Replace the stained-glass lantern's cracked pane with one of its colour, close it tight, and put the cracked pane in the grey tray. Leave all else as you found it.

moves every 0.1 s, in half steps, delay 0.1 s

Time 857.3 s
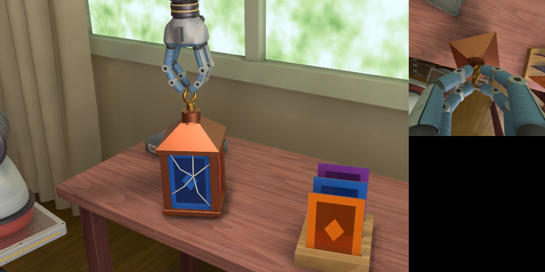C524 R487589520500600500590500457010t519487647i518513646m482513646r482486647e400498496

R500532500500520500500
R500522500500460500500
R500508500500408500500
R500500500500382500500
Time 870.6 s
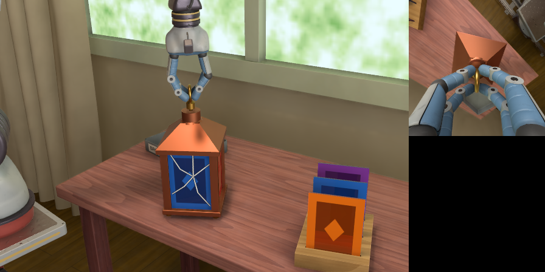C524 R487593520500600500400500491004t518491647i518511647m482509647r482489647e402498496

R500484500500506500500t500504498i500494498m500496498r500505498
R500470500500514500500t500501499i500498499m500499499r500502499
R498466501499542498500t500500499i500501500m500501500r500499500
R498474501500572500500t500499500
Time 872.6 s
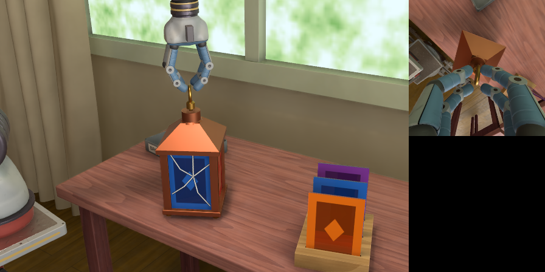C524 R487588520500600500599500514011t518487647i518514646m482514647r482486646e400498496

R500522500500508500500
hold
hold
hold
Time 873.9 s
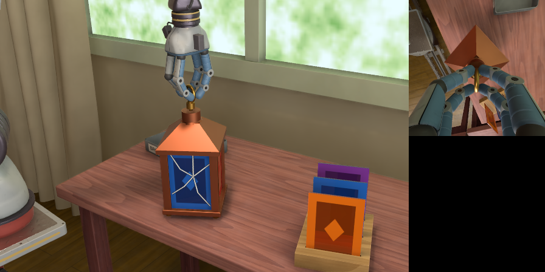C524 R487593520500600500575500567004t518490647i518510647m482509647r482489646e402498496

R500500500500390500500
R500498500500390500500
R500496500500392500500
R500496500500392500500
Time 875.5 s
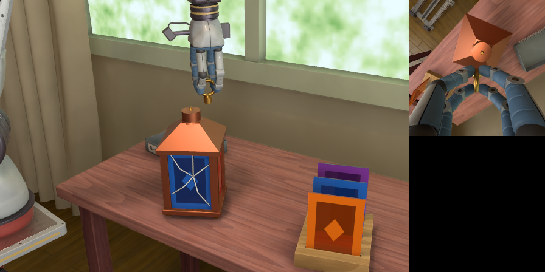C524 R499591519500600500487500599004t518491646i518510646m482509646r482489646e409500498

R572572492499588498500
R565584493499580498500
R556592494500572500500
R549596495502562499500
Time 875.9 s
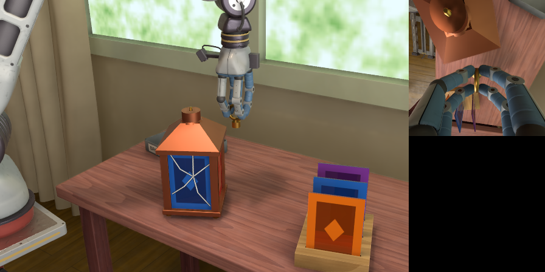C524 R514607518499600500547500588004t518491646i518510646m482509646r482489646e427508500

R544600494500554497500
R539600495499550498500
R538602496500546500500
R536600498500544500500
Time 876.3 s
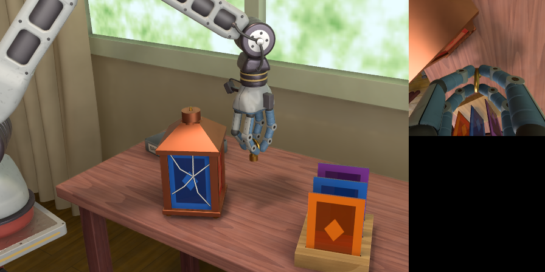C524 R523628517499600500578501563004t518491646i518510646m482509646r482489646e441517502

R533596497499540498500
R523584497500530497500
R515570496500518497500
R506552498500508500500
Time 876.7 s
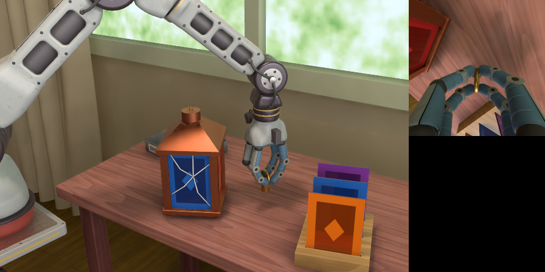C524 R529648516500600500591500541004t518491646i518510646m482509646r482489646e453528503

R503536500
R500522500
R500514500
hold
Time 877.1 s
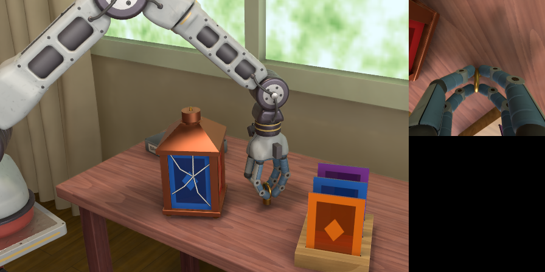C524 R530655516500600500592500539004t518491646i518510646m482509646r482489646e458533504

hold
hold
R500500500500502500500t500502499i500497499m500498499r500502499
Rt500501500i500499500m500499500r500501500
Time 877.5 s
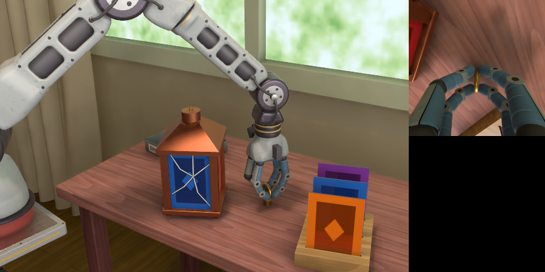C524 R530655516500600500592500539004t518491646i518510646m482509646r482489646e458533504

R500500500500504500500t500499500i500501500m500501500r500499500
Rt500499500
R498500501500502500500t500499500i500501500m500501500r500499500
R498500501500502500500t500498500i500502500m500501500r500498500
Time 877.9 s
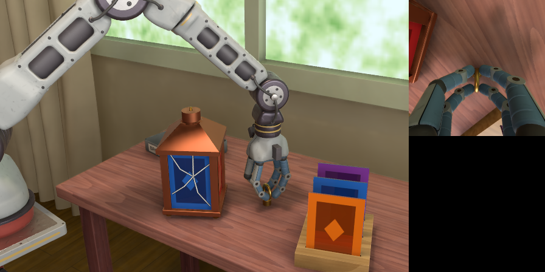C524 R530655516500600500593500537007t518489647i518512647m482510647r482488646e458533504

R500500500500504500500t500495500i500505500m500505500r500495500
Rt500491500i500508500m500509500r500491500
R500492500t500489500i500511500m500512500r500489500
R500478500t500489500i500512500m500513500r500488500
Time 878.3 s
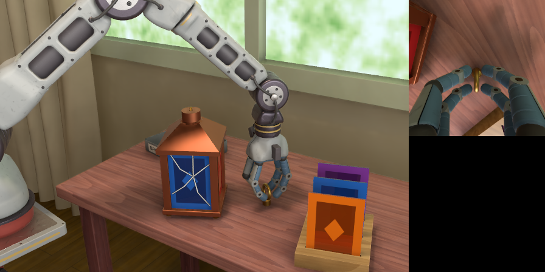C524 R530655516500600500594500535019t518482647i518517647m482516647r482482646e458533504

R500456500502502499500t500489500i500512500m500513500r500488500
R496436498502504499500t500489500i500512500m500512500r500488500
R484414492504512495500t500489500i500512500m500512500r500488500
R471402489507520492500i500508500r500492500
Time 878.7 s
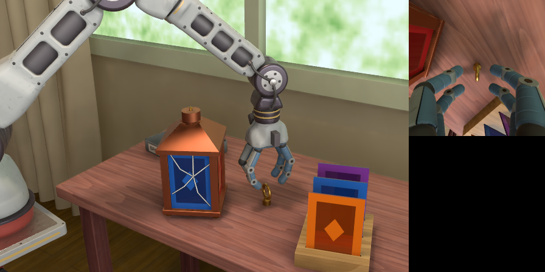C524 R529645516501600501594499533047t518468647i518531647m482531647r482468646e454529503

R463394485510526490500r500496500
R461398485511528489500
R459396483511530489500t500499500
R458398485514532489500
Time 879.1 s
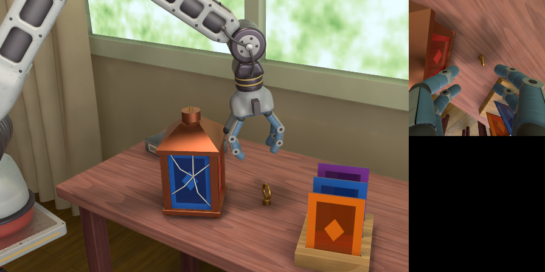C524 R522623513510599507598489514058t518463647i518537647m482537647r482462646e437514498

R452400487517534489500
R447402490521538489500
R436410496527546489500
R423422501533554487500
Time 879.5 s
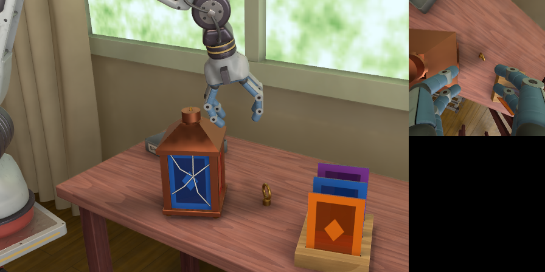C524 R512601511522596517597481484059t518463647i518537647m482537647r482462646e416502493

R415446510540560487500
R412470517545560490500
R420494524547554492500
R428508525544548494500
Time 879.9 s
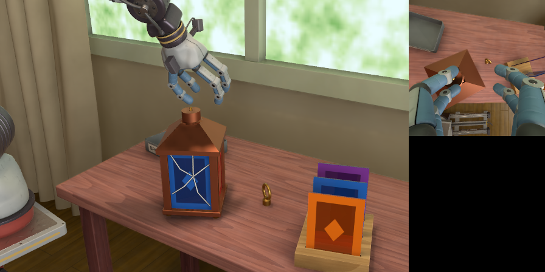C524 R494591513540586532579485440059t518463647i518537647m482537647r482462646e387496490

R445516520533536497500
R462516516524522499500
R482510509513510500500
hold
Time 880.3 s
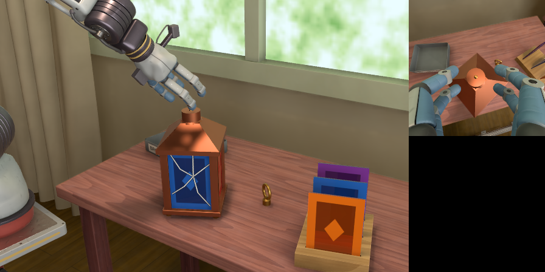C524 R484594517551577539562499421059t518462647i518537647m482537647r482462646e372496490

R500500500500500500500
hold
hold
R508510504
R515520509
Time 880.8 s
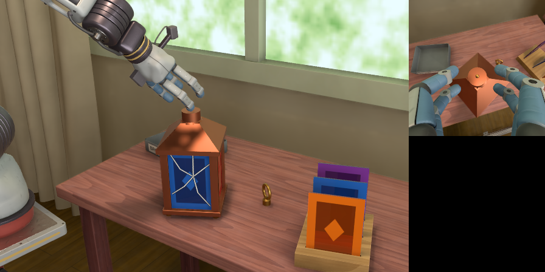C524 R483594518551577539561500421059t518462647i518537647m482537647r482462646e372496490

R521530514
R523532517
R521530514
R514522512
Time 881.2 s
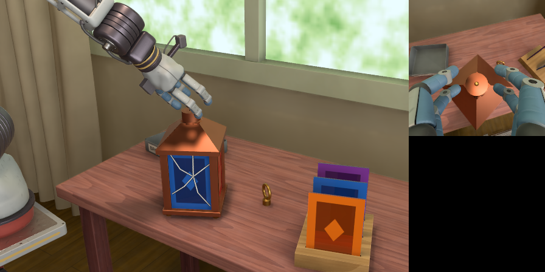C524 R488600521550577539561500421059t518462647i518537647m482537647r482462646e380495490

R508512507
hold
hold
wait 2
Rm500487501r500512501
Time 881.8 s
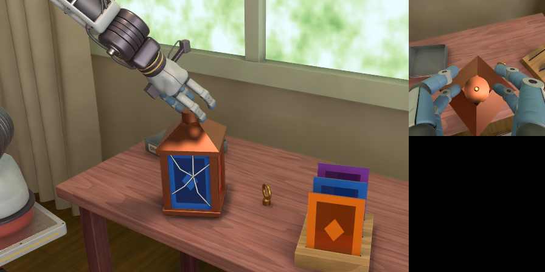C524 R489603522551577539561500421059t518462647i518537647m482537647r482462646e384496490

Rm500483498r500517498
Rm500481496r500519496
Rm500482495r500518495
Rm500482495r500518495
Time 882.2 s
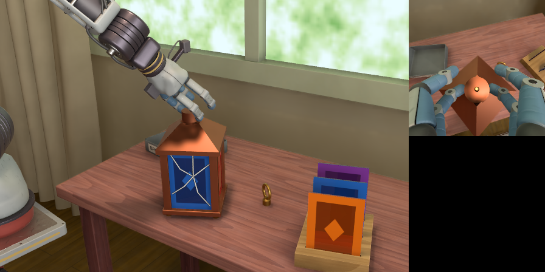C524 R489603522551577539561500421059t518463647i518537647m482526646r482472646e384496490

Rm500482495r500518495
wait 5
R500498500
hold
hold
R500484500
R500468500
R499446498
R499430498
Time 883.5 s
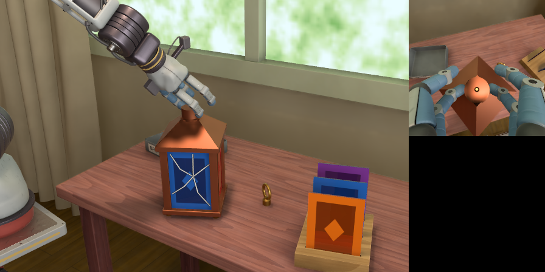C524 R489599522551577539561500421059t518462647i518537647m482526646r482473646e382495490

R499414498
R502410499
R516412501
R536424500
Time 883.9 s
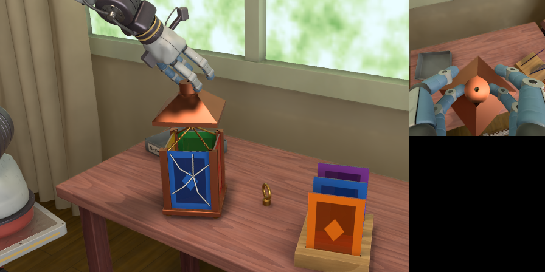C524 R489583522551577539561500421059t518462647i518537647m482526646r482473646e372496489

R568460503
R595498505
R608526505
R604536504
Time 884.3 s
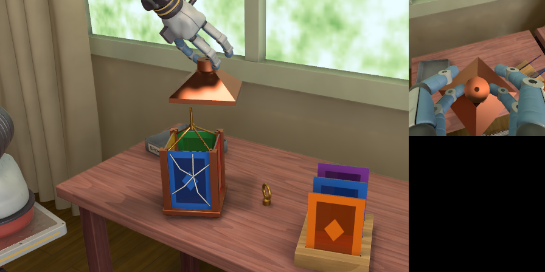C524 R503574523550577539561500421059t518462647i518537647m482526646r482473646e382495490

R599548504
R596554504
R591560503
R588566503
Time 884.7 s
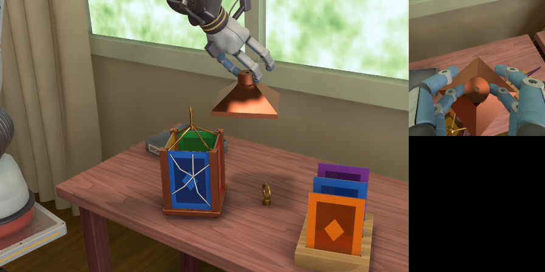C524 R524584524550577539562500421059t518462647i518537647m482526646r482473646e406499492

R584570504
R582574505
R581574503
R581576503
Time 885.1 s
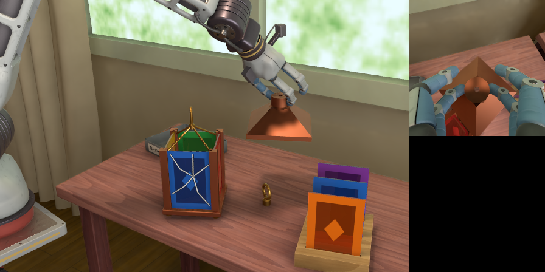C524 R543599525550577539562500421059t518462647i518537647m482526646r482473646e427508494

R580574502
R578574503
R578574503
R575574503
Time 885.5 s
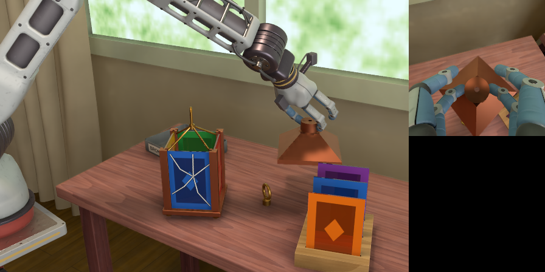C524 R560616526550577539562500421059t518462647i518537647m482526646r482473646e447521495

R564572501
R548568501
R528562501
R516554501
